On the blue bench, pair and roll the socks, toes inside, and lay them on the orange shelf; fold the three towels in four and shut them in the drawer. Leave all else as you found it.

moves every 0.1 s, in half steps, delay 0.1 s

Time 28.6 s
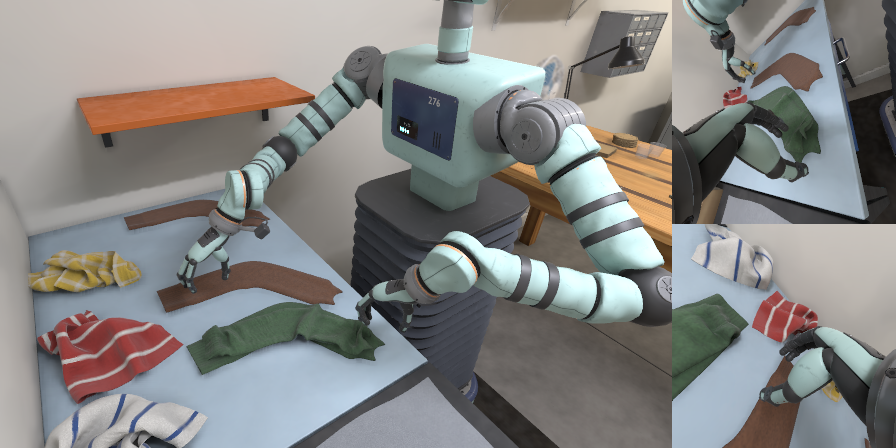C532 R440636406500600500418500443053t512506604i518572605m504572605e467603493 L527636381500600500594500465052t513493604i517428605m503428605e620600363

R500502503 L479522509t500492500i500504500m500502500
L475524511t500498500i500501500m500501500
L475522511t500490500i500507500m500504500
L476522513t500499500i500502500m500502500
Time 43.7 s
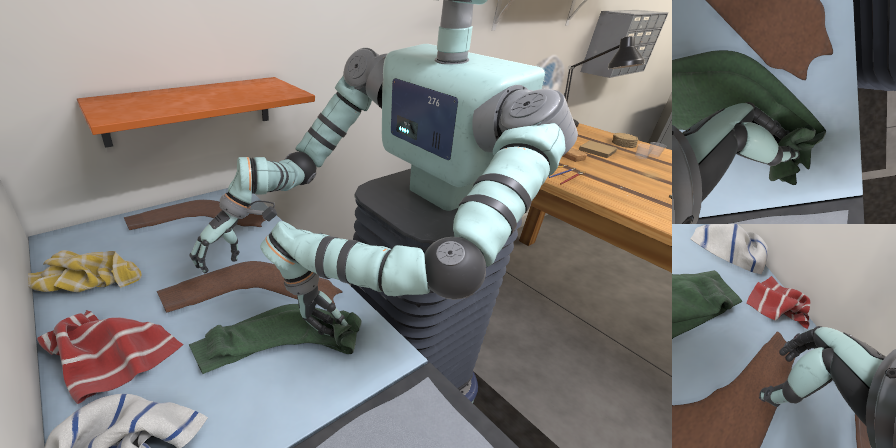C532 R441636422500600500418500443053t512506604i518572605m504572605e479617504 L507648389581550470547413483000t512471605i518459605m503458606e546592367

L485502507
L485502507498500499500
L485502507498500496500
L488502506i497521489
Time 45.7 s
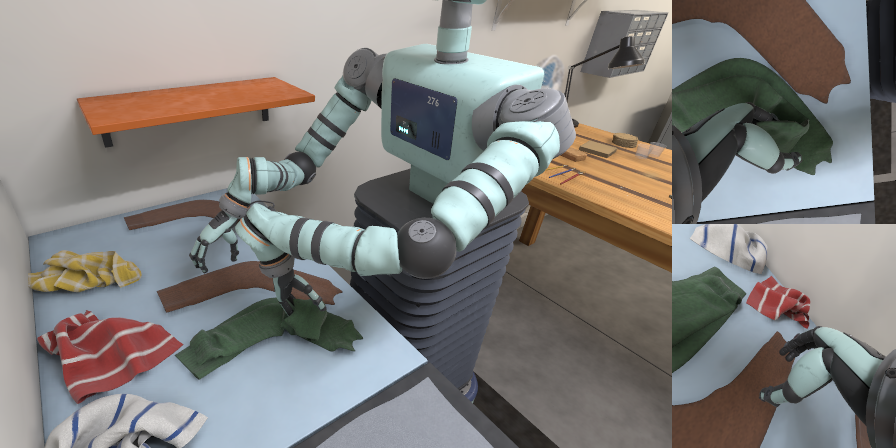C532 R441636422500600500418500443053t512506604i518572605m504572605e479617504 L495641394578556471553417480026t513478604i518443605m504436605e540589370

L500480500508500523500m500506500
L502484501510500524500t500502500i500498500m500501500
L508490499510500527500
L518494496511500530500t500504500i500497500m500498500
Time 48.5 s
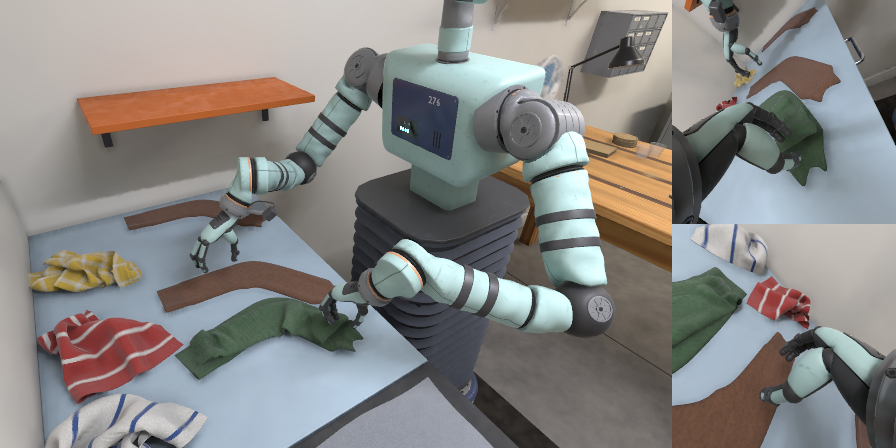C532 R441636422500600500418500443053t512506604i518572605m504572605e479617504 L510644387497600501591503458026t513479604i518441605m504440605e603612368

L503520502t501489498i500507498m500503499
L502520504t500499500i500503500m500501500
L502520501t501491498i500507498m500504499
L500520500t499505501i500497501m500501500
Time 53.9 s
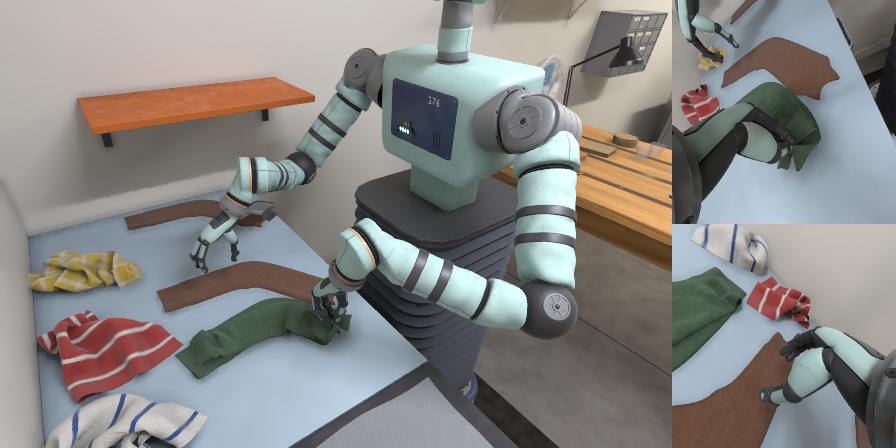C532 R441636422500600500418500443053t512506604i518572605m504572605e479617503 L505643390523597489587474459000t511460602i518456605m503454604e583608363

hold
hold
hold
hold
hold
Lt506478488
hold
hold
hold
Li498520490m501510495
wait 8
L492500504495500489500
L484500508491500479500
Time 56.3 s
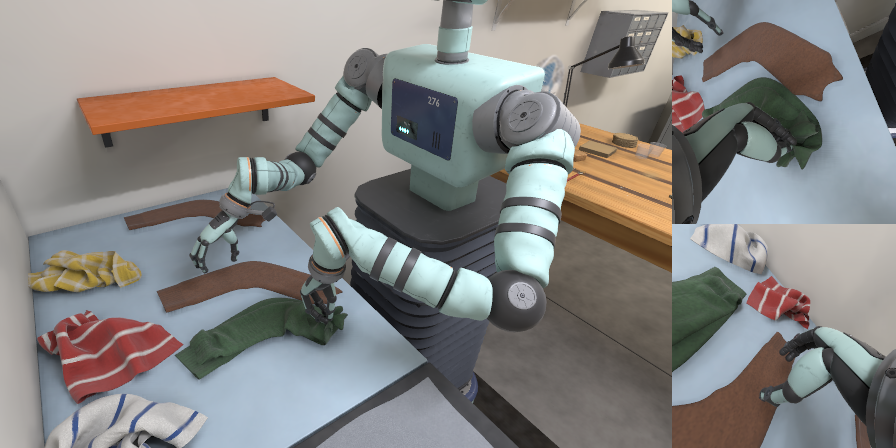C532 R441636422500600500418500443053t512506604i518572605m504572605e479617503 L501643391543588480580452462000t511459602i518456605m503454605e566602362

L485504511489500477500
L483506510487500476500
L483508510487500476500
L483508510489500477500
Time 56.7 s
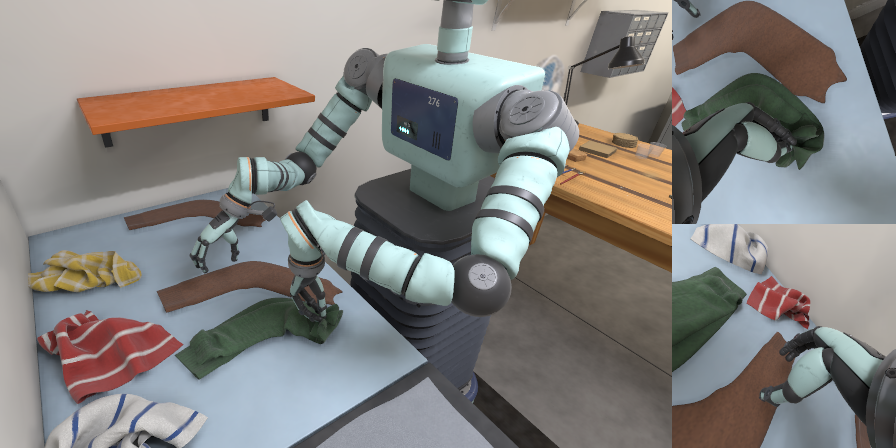C532 R441636422500600500418500443053t512506604i518572605m504572605e479617503 L497643393559576472569435468000t511459602i518456605m503454605e553597365

L483508510489500477500
L486508510489500477500
L487508508491500481500
L490508507494502488500i499509495
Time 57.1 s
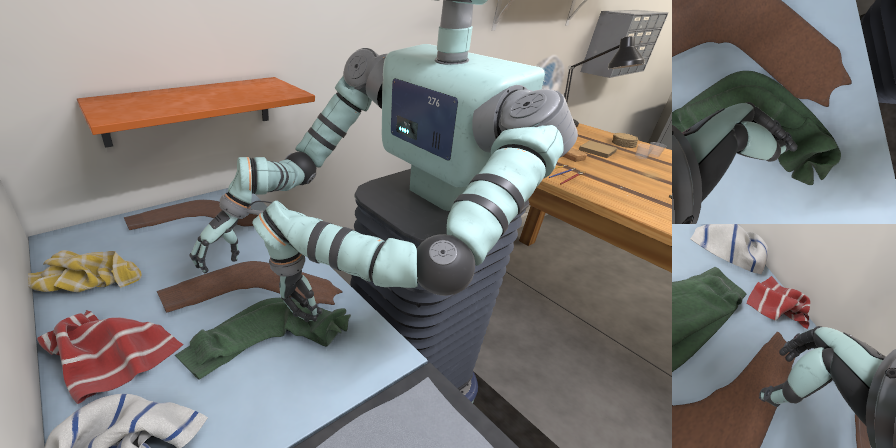C532 R441636422500600500418500443053t512506604i518572605m504572605e479617503 L494645395571562467557422473000t511456600i517466601m504455604e541593371

L491508506496502492500
L492508504496500492500
hold
L500502503498500499500
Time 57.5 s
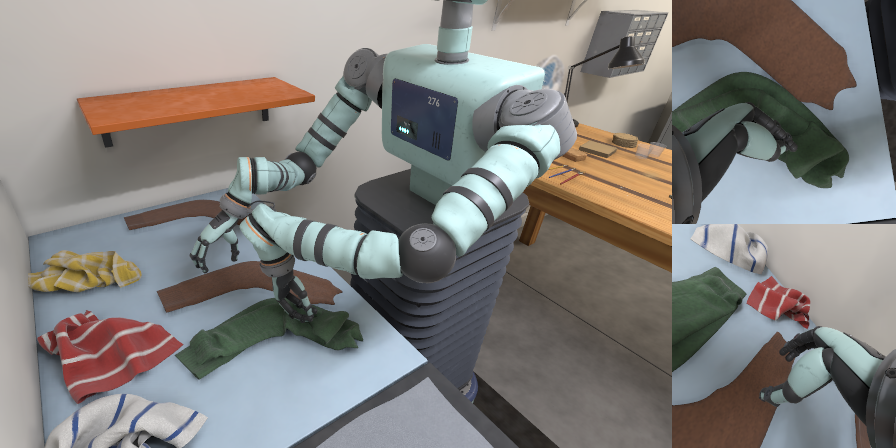C532 R441636422500600500418500443053t512506604i518572605m504572605e479617503 L492646396574557465552418475000t511456600i517466601m503455604e537592375

L502502501
hold
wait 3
L503502500
hold
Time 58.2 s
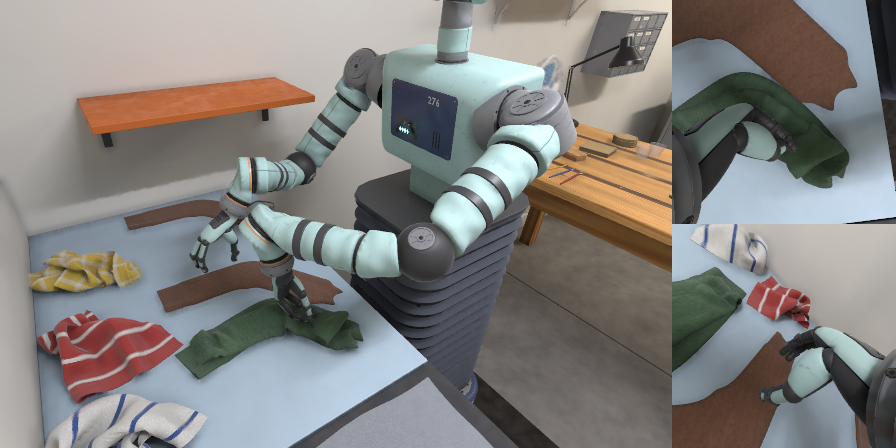C532 R441636422500600500418500443053t512506604i518572605m504572605e479617504 L492646395574557465552418476000t511456600i517466601m503455604e537592375

hold
hold
L506492499508500513500t505485491i499506496m501508496e524510483
L511482498513500526500t503496498i500499500m500504499e548516463
L515478496515500530500t502513503i501485503m500494500e556516459
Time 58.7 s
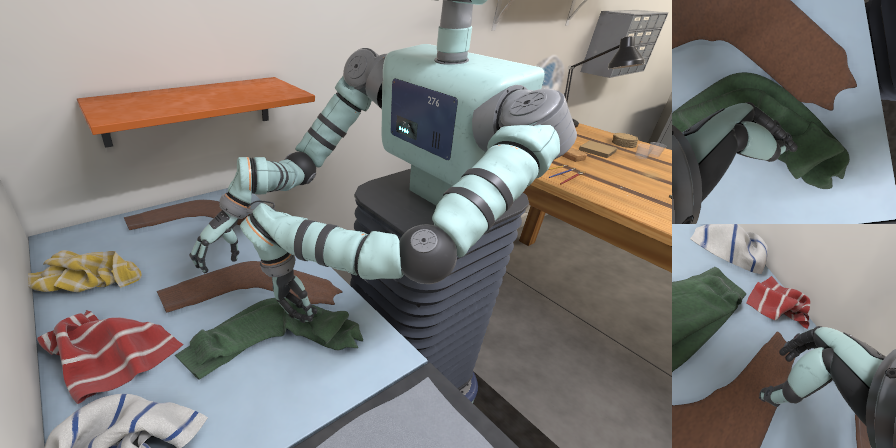C532 R441636422500600500418500443053t512506604i518572605m504572605e479617504 L493645395570563467557423473000t511456600i517466601m504455604e543594371

L516480494515500530500t502514504i501486504m500497501
L519488494515500530500t502519504i501484504m500493501
L523496492515500530500t503515505m500498501
L525498489514498532500t503516503i500486503m500493500
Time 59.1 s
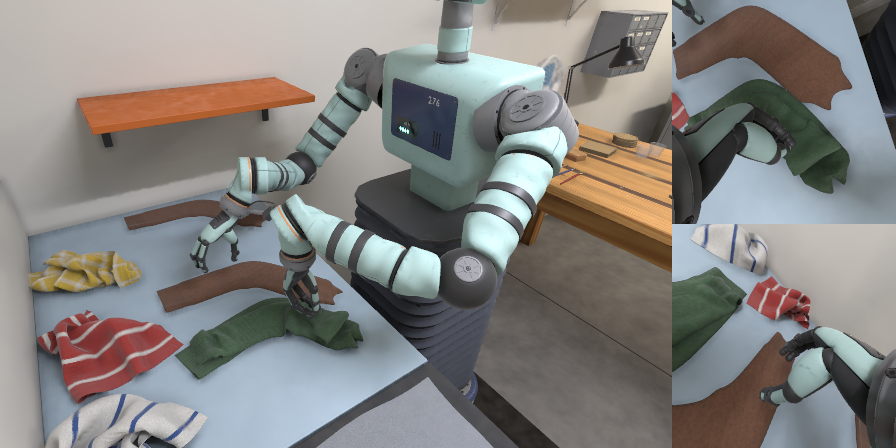C532 R441636422500600500418500443053t512506604i518572605m504572605e479617504 L496641394552582475574443464002t511467603i518454604m503449605e557599364

L525500489514498532500t501505501i500495501m500498500
L525500489515500530500t500508500i500493500m500493500
L525500489515500530500t500502500i500499500m500499500
L527502490517500532500t500507500i500494500m500494500e586532510
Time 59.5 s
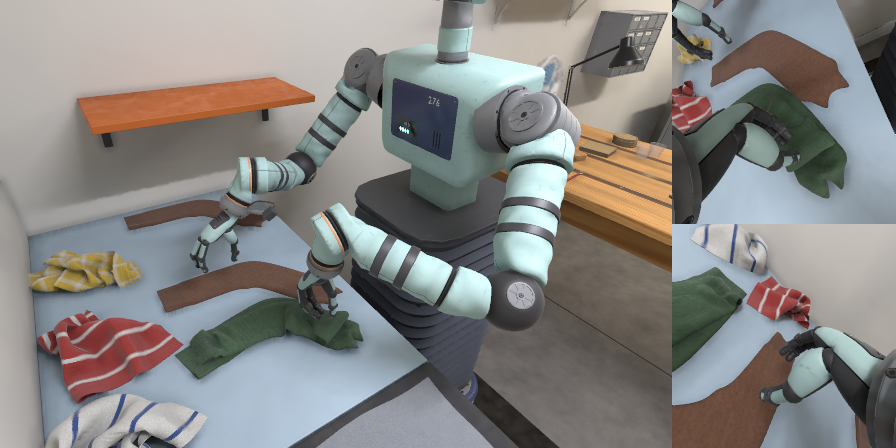C532 R441636422500600500418500443053t512506604i518572605m504572605e479617504 L501641392530594486585467460020t512477605i518444605m503444605e576606362

L527502490516500533500t500502500i500498500m500498500
L527502490514500532500t500507500i500493500m500493500
L524504490514500529500t500509500i500491500m500491500
L516514494511500523500
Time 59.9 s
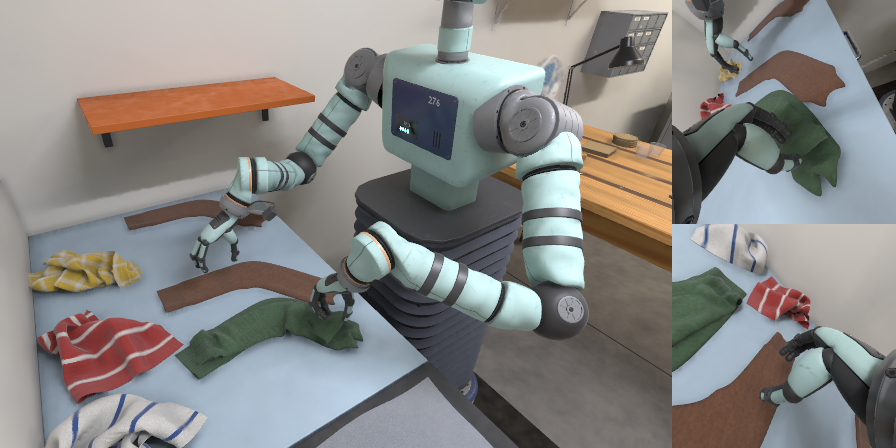C532 R441636422500600500418500443053t512506604i518572605m504572605e479617504 L506641390505600498590494457030t512482605i518439605m503439605e595612366

L510524497508500516500
L507526497505500513500
L507524497504500512500
L507516500503500507500
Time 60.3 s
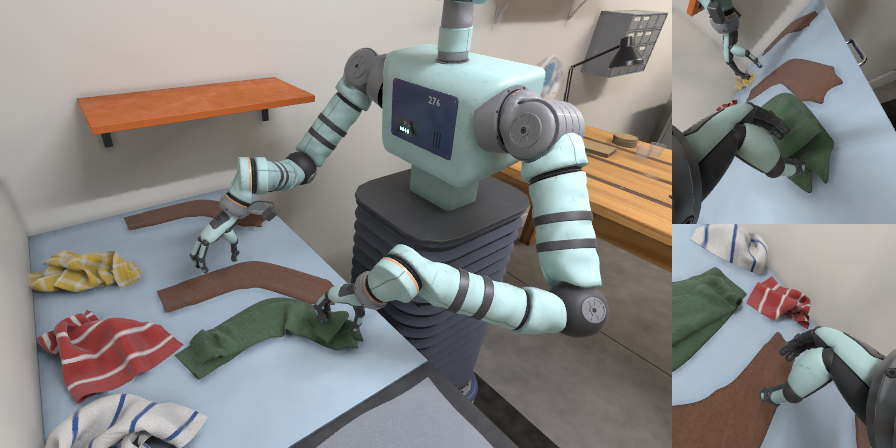C532 R441636422500600500418500443053t512506604i518572605m504572605e479617504 L507646389492600503590508457043t512489604i518433605m503432605e603615371

hold
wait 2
Lm500501500
Lt500503500i500497500m500498500
L503500500t500502500i500498500
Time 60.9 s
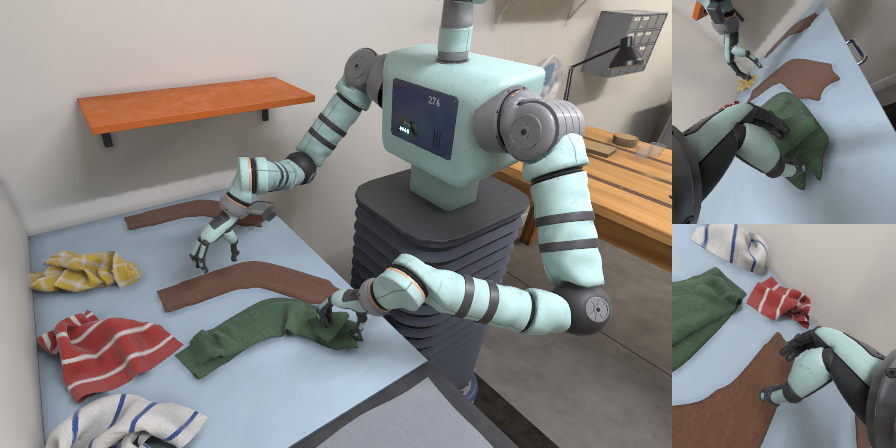C532 R441636422500600500418500443053t512506604i518572605m504572605e479617504 L508647389491599504590510457044t512489604i518432605m503432605e604615371

L504500498t500505500i500495500m500495500
L506502499t500502500i500498500m500498500
Lt500505500i500495500m500495500
L504502501t501502500i500498500m500498500
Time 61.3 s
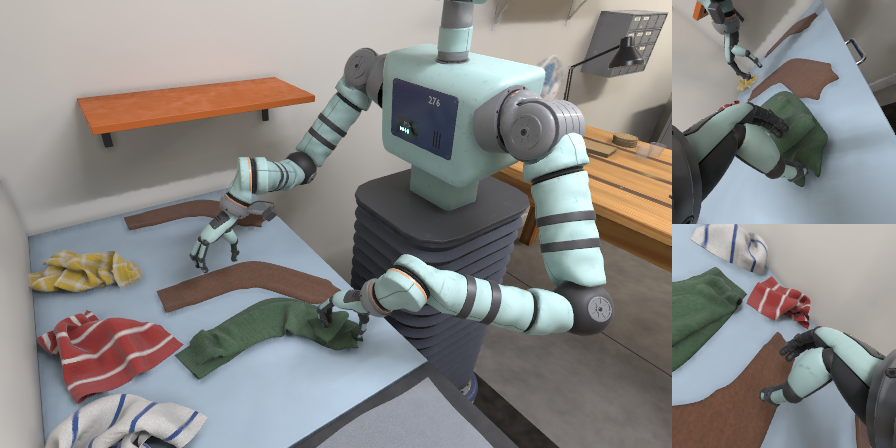C532 R441636422500600500418500443053t512506604i518572605m504572605e479617504 L508647388491599504590510457052t512493605i518428605m503428605e604615371

L506500499t501506500i500494500m500494500
L504502498
L503506500t500504500
L502512501
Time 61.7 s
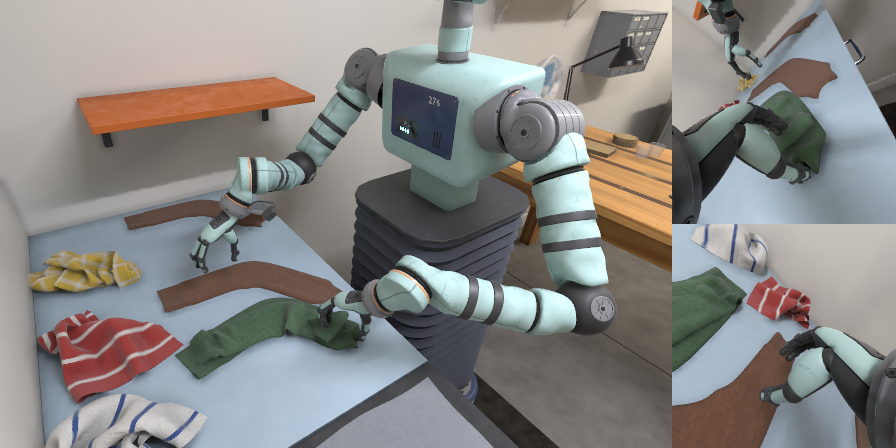C532 R441636422500600500418500443053t512506604i518572605m504572605e479617504 L509647388491599504590510457063t513498605i518423605m503423605e605615371

L500514503
L500514503
L502514501e500508510
L502512501t500498500i500502500m500502500
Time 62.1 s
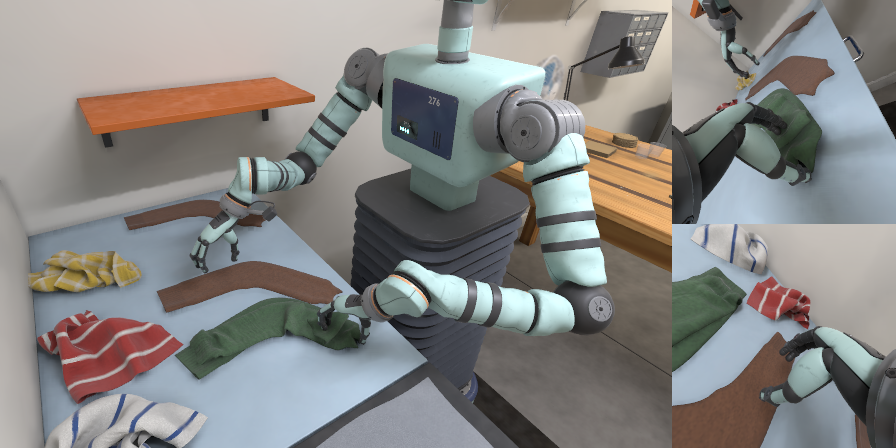C532 R441636422500600500418500443053t512506604i518572605m504572605e479617504 L509650388491599504590510457064t513499605i518423605m503423605e605616373

L499508502t500496500i500503500m500501500
Lt500491501i499506501m500503500
L498508503t500485500i499508500m500504499
Lt500488500i500506500
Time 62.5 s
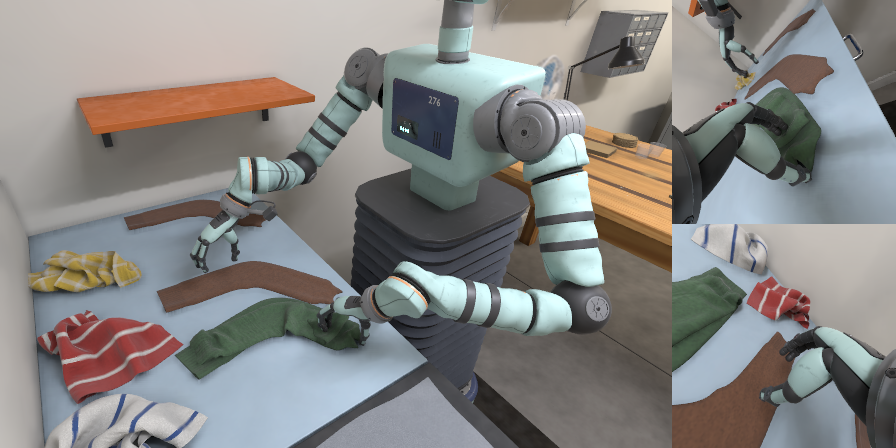C532 R442636422500600500418500443053t512506604i518572605m504572605e479617504 L509650388491600504590510457055t512495605i517429606m503426605e605616373

L496508502t501486500i500506500m500504500
L495508504i500505499m500504500
L495508504t501487499i500508499m500506500
Lt501491499i500506499m500505500
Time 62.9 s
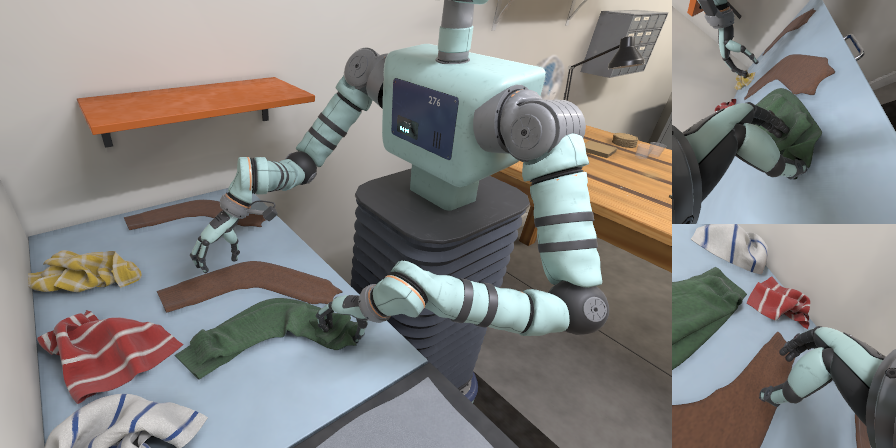C532 R442636422500600500418500443053t512506604i518572605m504572605e479617503 L508650388491600504590510457042t513487605i518434605m503431605e604616373

L498508503t501489498i500507499m500506500
L498506503t500493499i500506500m500505500
L496506502t500492499i500507500m500506500
Lt500496500m500505500
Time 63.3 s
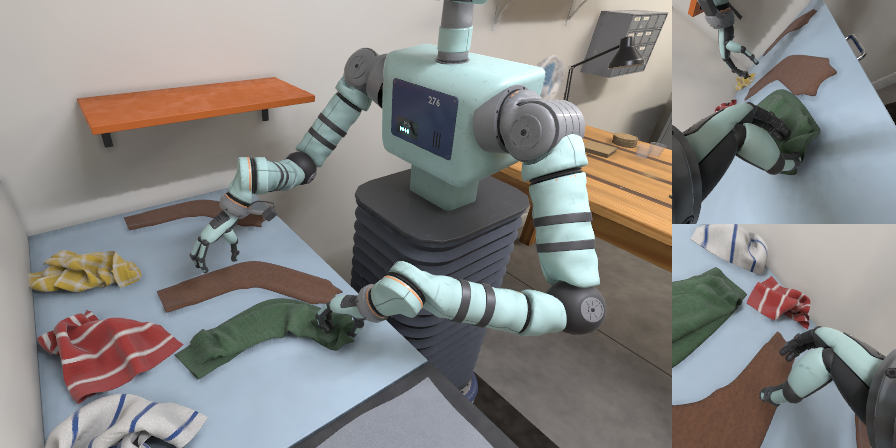C532 R441636422500600500418500443053t512506604i518572605m504572605e479617503 L507651389491599504590510457025t513477603i518440605m503437604e603617374

L499506502t500494499i500507499m500505500
L498506503t499504502i500501501m500502501
Lt499503501m500499501
L499506502t500498500i500502500m500501500
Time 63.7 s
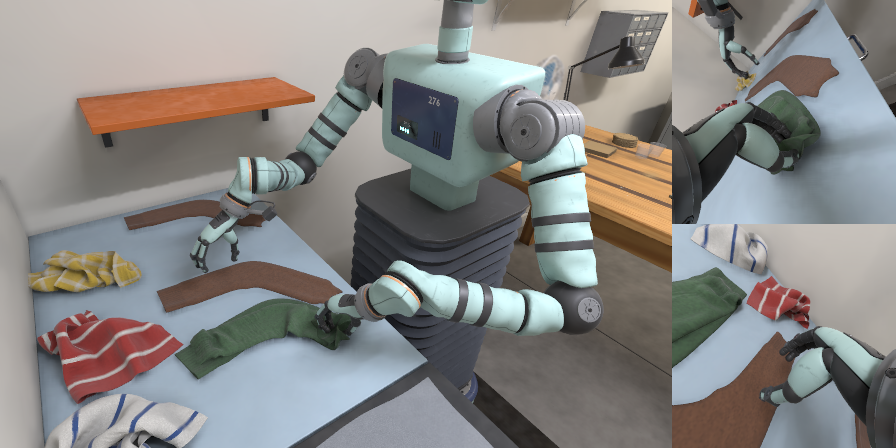C532 R441636422500600500418500443053t512506604i518572605m504572605e479617503 L506650389490599504590511457021t513477604i518444605m503441605e602617374

L498508503t500501500i500501500m500503500
L498508503t500498500i500501500m500500501
L498506503t500500501m500500501
L498508503t500497501i500502501m500503501
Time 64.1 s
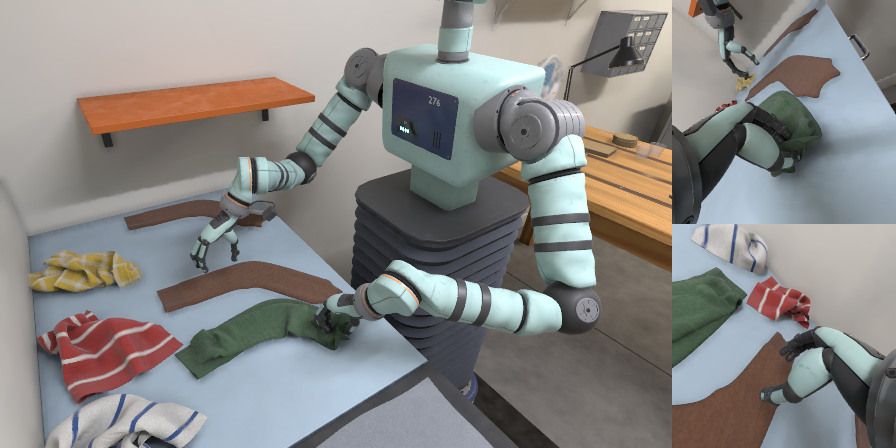C532 R441636422500600500418500443053t512506604i518572605m504572605e479617503 L505650390490599504590511458018t513476604i518446605m503443604e602617374

L496508502t500496500i500502501
L496508502t500494500i500503501m500503501
L498508503i500504500m500504500
L498508503t500494499i500504500m500504500
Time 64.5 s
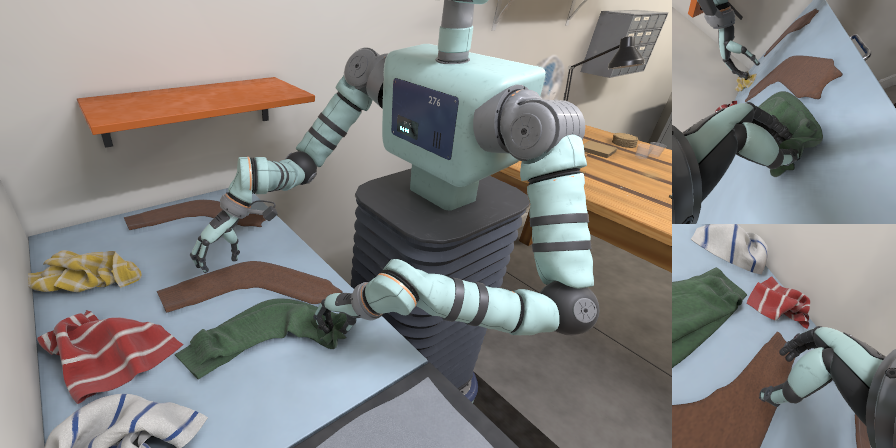C532 R441636422500600500418500443053t512506604i518572605m504572605e479617504 L504650390490599504590511457010t513472605i518451605m503448605e601617374

L498510503t500493499i500505500m500504500
L499510502m500504500
L499510502t500498499i500501500m500504500
Lt500498499i500499500m500504500
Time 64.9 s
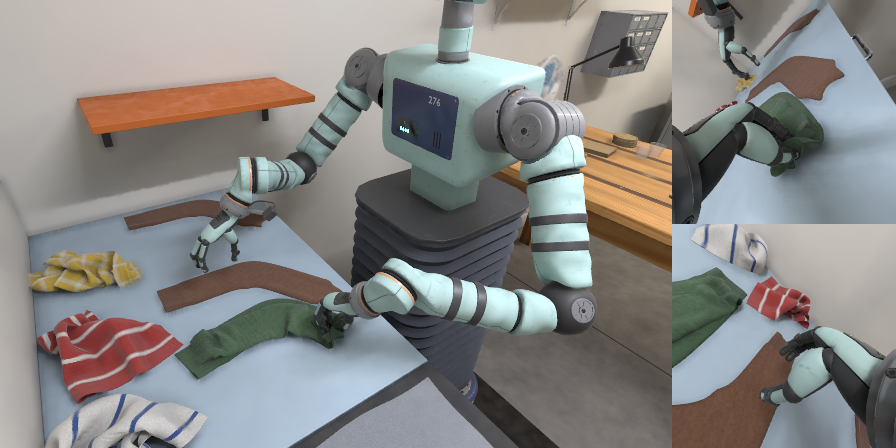C532 R442636422500600500418499443053t512506604i518572605m504572605e479617503 L504650390490599504590511457007t513472605i518454605m503451605e600618374

Lm500504500
Lm500505500
Lt501493499i500502500m501500500
L503510500t501488497i500505499m500501499
Lt500497499i500504500m501500500
Lt500495498i500502499m500501500
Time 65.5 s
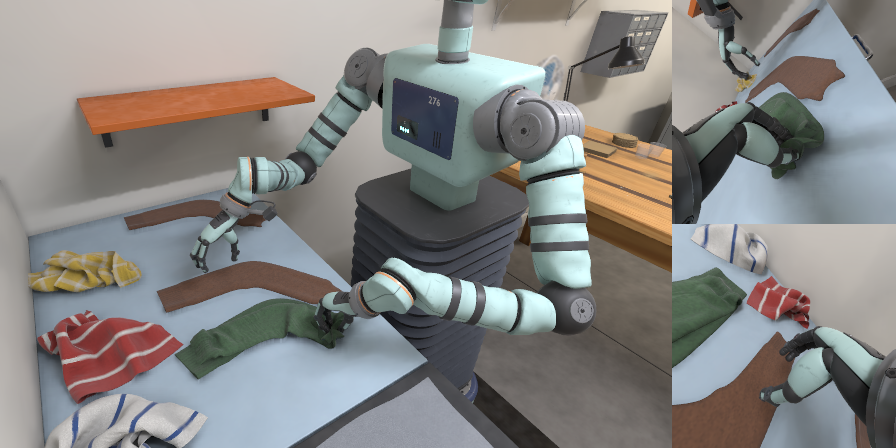C532 R441636422500600500418500443053t512506604i518572605m504572605e479617503 L504650390490599504590511457006t513472605i518454606m503453605e600618374

Lt500490497i500505498m500502499
Lt500497499i500502499m500501500
Li500501500m500504501
L502504501498500496500
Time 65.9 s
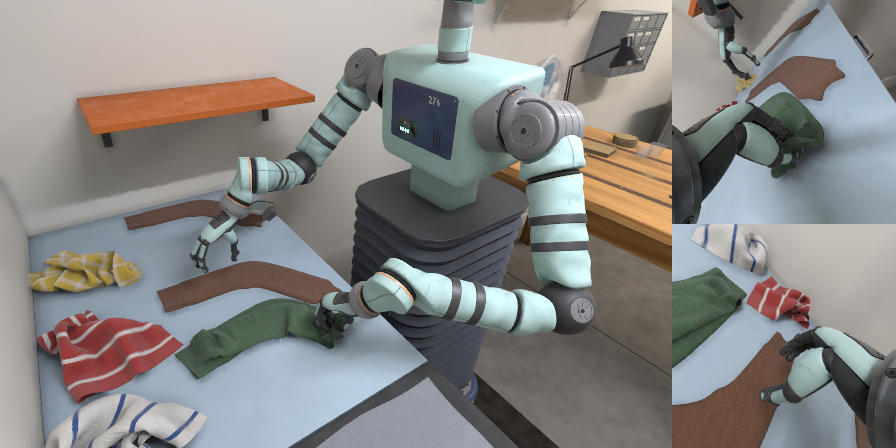C532 R441636422500600500418500443053t512506604i518572605m504572605e479617503 L503650390490599504590511458007t513473605i518454605m504453605e600618374

L499494502495500489500m500503500
L499488502495500487500t500491498i500505498m500501498
L498482503495500487500t501486496i499508497m500503497
L494482505492500484500t501483495i499510496m500504498
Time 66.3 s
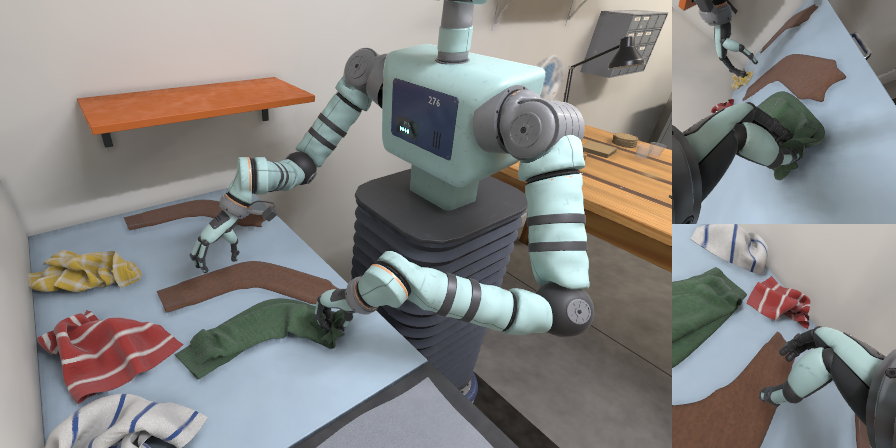C532 R441636422500600500418500443053t512506604i518572605m504572605e479617503 L503648390498600501590503457005t513472605i518455605m503455605e595615370

L491484506489500480500i499510496m500504498
L490486507489500475500
R502502501 L488486506489500475500t500495499i500502499m500501500
L488486506489500475500t501490497i499505498m500502499
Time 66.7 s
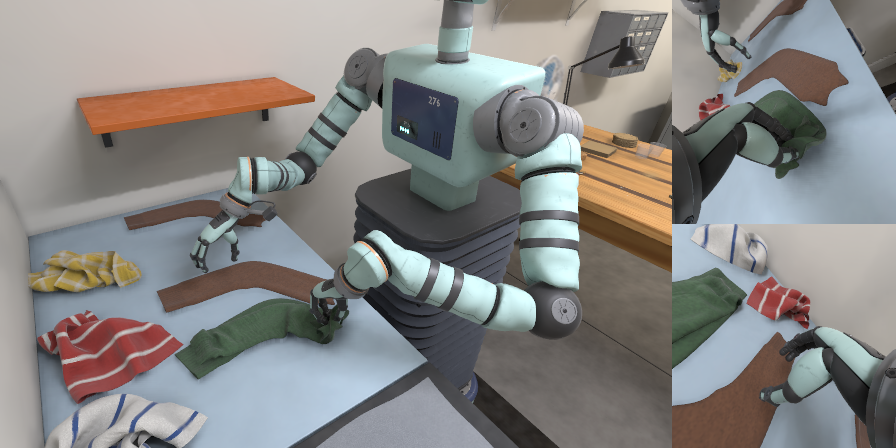C532 R441636422500600500418500443053t512506604i518572605m504572605e479617503 L502644391514599493589485458004t513472605i518455605m503455605e583611365

L489486509489500475500t501485495i499509497m501504499
L483492510489500475500t502483494i499510496m501505498e432476496
L479498512487500474500e426476504
L478502514486500471500e422472506
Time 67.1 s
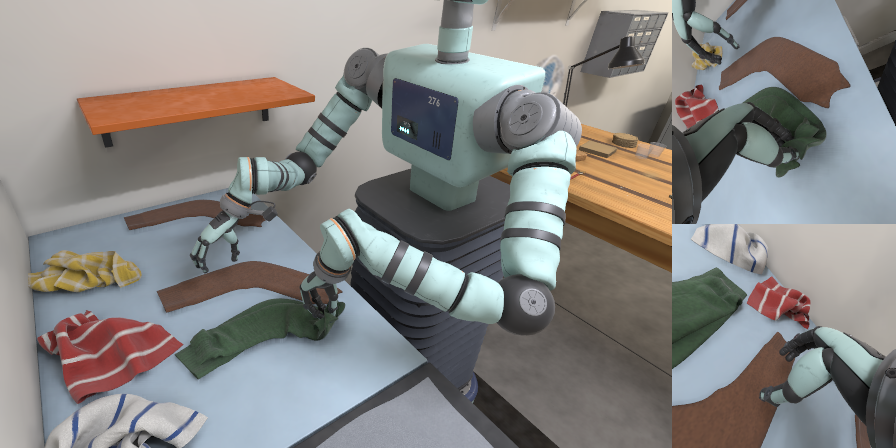C532 R442636422500600500418500443053t512506604i518572605m504572605e479617504 L498642393536592483583461461003t513472605i518456605m504456605e568605364

L477504511486500471500
L477504511485500470500
L478502514486502471500
L479506512487500476500
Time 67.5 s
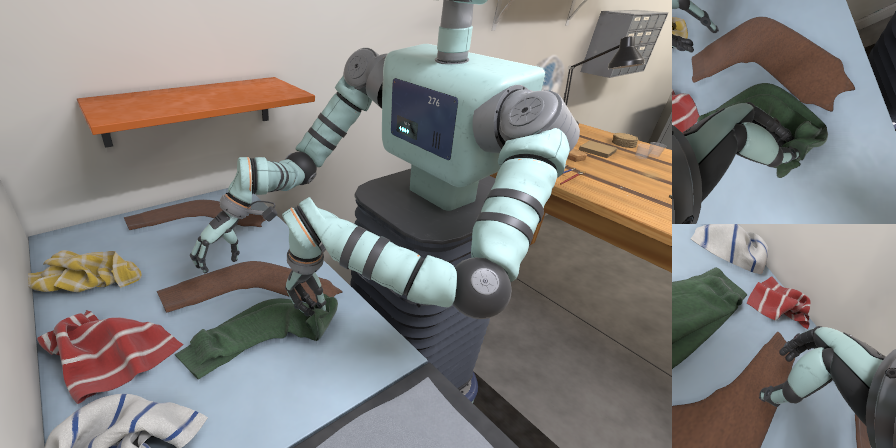C532 R441636422500600500418500443053t512506604i518572605m504572605e479617503 L494642395554580475573441465003t513472605i518456605m504456605e551598367

L483512510488500479500
L483516510489500480500
L483516510489500480500
L483516510491500481500
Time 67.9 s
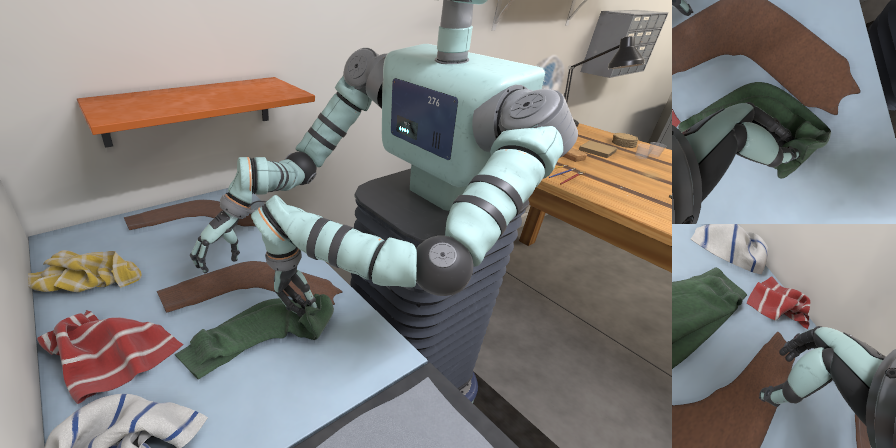C532 R442636422500600500418500443053t512506604i518572605m504572605e479617504 L490644397567567468561426471003t513472605i518456605m504456605e540594374

L483516510491500481500
L490512507492502487500
L498506503
L502502501500500500500
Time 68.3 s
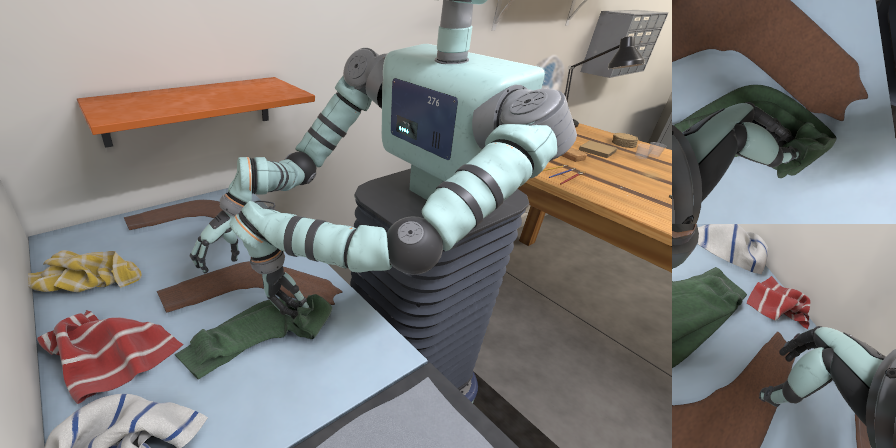C532 R441636422500600500418500443053t512506604i518572605m504572605e479617503 L487646398574557464551418476003t513472605i518456605m504456605e533592381

hold
hold
L496504502
L493508503
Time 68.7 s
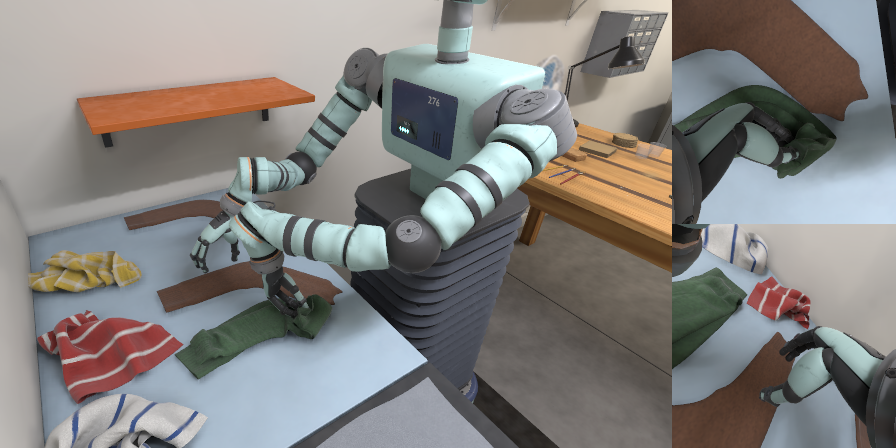C532 R441636422500600500418500443053t512506604i518572605m504572605e479617504 L487646398574557465551418476003t513472605i518456605m504456605e533592381

L495506504t501487496i499506498m500502499
Lt500494498i499500499m500498499
L500498503t500499499i500495500m500494500
Lm499496500
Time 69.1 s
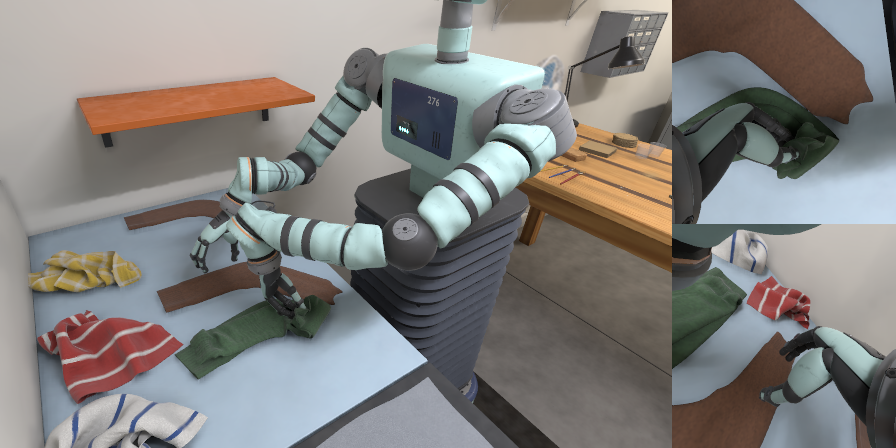C532 R441636422500600500418500443053t512506604i518572605m504572605e479617504 L486647399574557465551418476004t513471605i518454605m504454605e532592382

L500500500t500503500i500493500m499493501
L500500500m500496500
L500498503t500505500i500494500m500495500
L498498503i500497500
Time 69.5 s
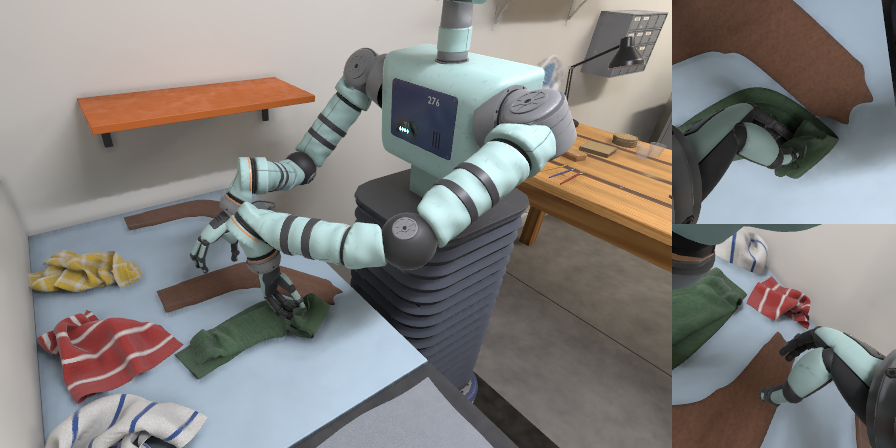C532 R441636422500600500418500443053t512506604i518572605m504572605e479617504 L486646399574557465552418476013t512473605i518447605m503448605e532592382

L491498506t500502500
L484498508
L480498511
L479496512
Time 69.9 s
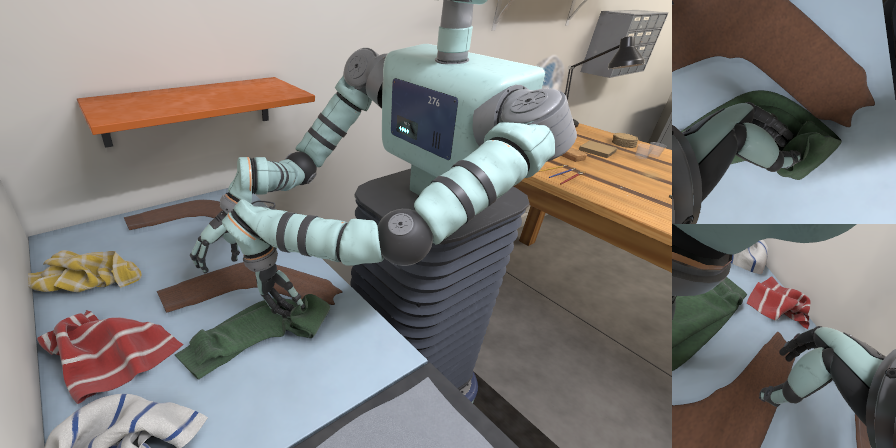C532 R441636422500600500418500443053t512506604i518572605m504572605e479617504 L483646400574557465551418476018t512476605i518445605m503445605e529591386

L479496512
L480496511500500503500
L487490508503500507500
L492482504505500511500
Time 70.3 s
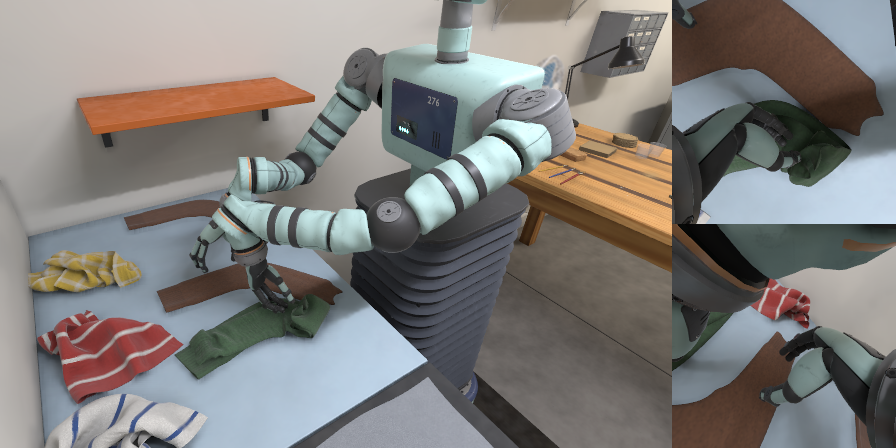C532 R441636422501600499418500443053t512506604i518572605m504572605e479617504 L478645402573558465553419475018t512476605i518445605m503445605e526589389

L495478504506500512500
L498480503506498512500
L498480503506500512500
L499480502507500515500t500503500i500498500m500497500
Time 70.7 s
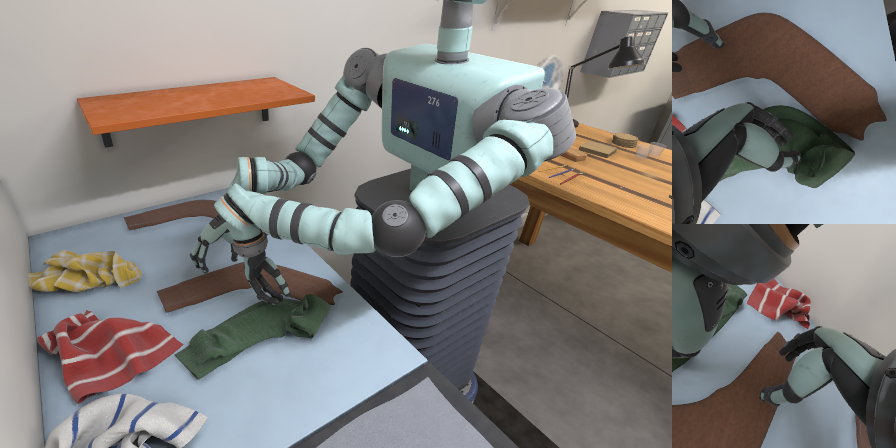C532 R441636422500600500418500443053t512506604i518572605m504572605e479617504 L477640403567567468560425472018t512476605i518445605m503445605e529588384

L508484496509500521500
L519490491513500526500i500498500e551530453
L524492490516500529500t500504500i500496500m500497500
L524492490515500530500t500502500i500497500
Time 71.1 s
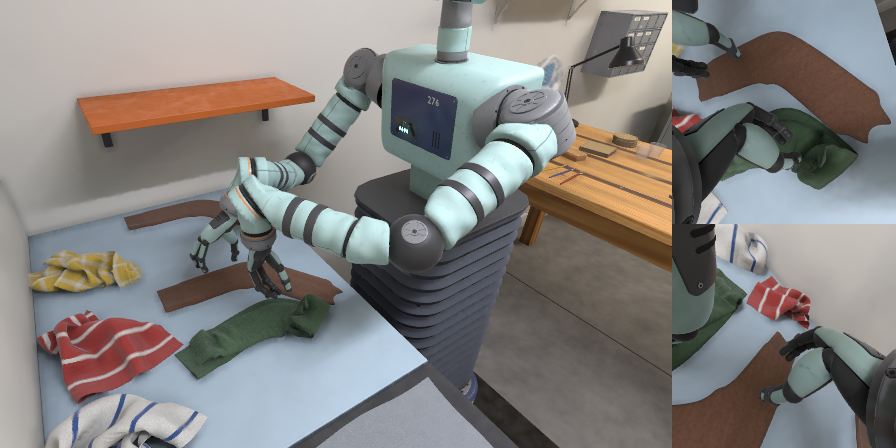C532 R441636422500600500418500443053t512506604i518572605m504572605e479618504 L478637402554580474572440466023t512479605i518443605m503442605e539594374

L524492490514500529500t500505500i500495500m500495500
L524492490514498529500t500502500i500498500m500498500
L524492490515500530500t501506500i500495500m500495500
L524494490516500529500t501502500i500498500m500498500
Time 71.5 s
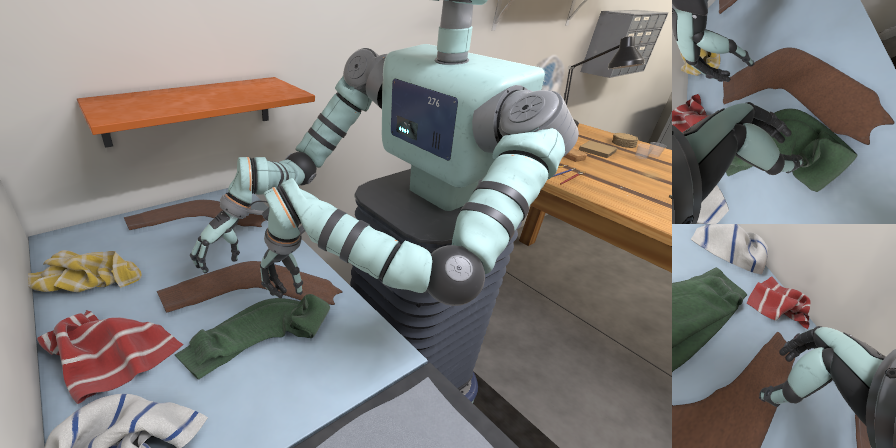C532 R441636422500600500418500443053t512506604i518572605m504572605e479618503 L483635400530594485585466460032t512483605i518438605m503438605e554601367

L524494490515500528500t500506500i500494500m500494500
L524494490514500529500t500502500i500498500m500498500
L524496490514500529500t500507500i500494500m500494500
L521496491515500528500
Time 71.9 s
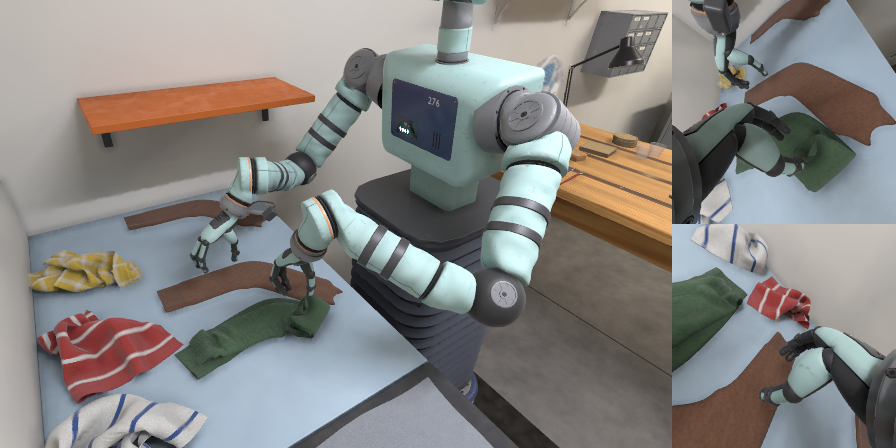C532 R442636422500600500418500443053t512506604i518572605m504572605e479618503 L487633398508600496590491457041t513488605i518433605m503433605e570608366

L513498495507500517500
L506500499501500506500e511508508
hold
hold
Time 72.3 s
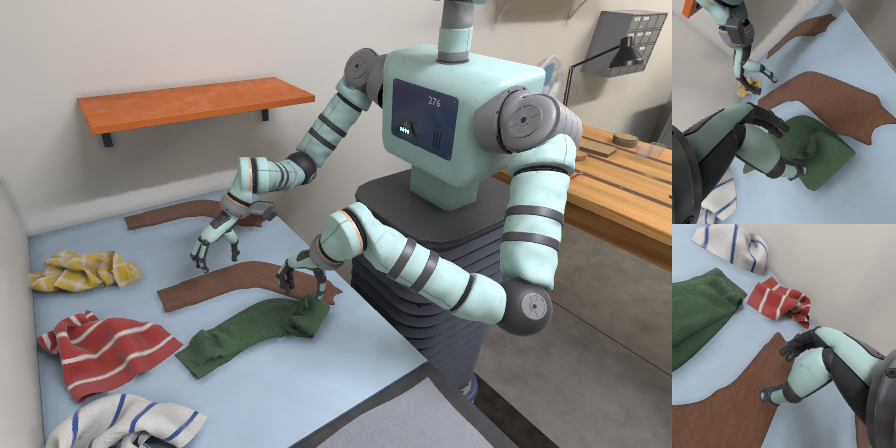C532 R441636422500600500418500443053t512506604i518572605m504572605e479617504 L489632397500600500590500457049t513492605i518430605m503430605e576611367

R503502524500496500500 L510512500504498508500t500499500i500501500m500501500
R505504548500492500500 L518520498507496517500t500497500i500503500m500503500
R507504556500492500500 L522524501508494520500t500495500m500501500
R505504555500492500500 L522524501509494519500t500498500m500502500
